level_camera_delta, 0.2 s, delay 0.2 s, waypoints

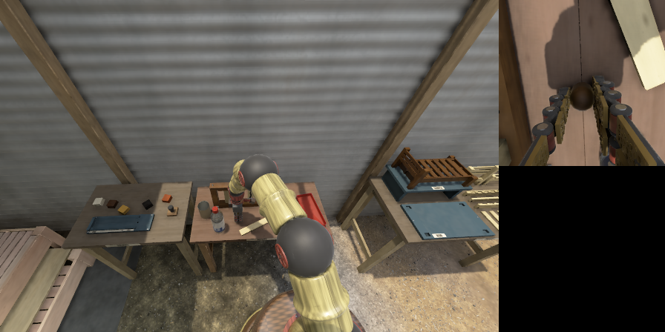R -61 1055 584, 0 100 1, 6 1 -100, 26. Camera 1082, 0 73 68, 100 0 0

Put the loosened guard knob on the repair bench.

R500506500500500500517
